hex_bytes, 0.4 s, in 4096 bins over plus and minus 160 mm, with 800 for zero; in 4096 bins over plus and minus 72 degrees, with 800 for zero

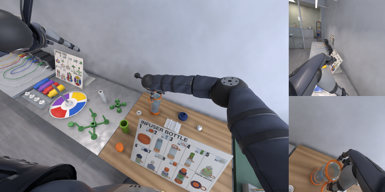R 81 544 486, 0 100 0, 68 -1 74, 51, tips 15 1 125, 15 89 126, 6 45 65, -10 42 57, -21 41 52. L -302 174 421, 23 67 70, 86 20 -47, 96, tips 15 12 123, 21 -106 124, 4 -106 125, -13 -107 122, -28 -104 102. Base. Camera 752, 0 75 66, 100 0 0

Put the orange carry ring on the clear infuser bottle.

8048118448098047FBA107F28107F7800800800800800800800800800800800800800800800800800800000800800800800800800800800800800800800800800800800800800
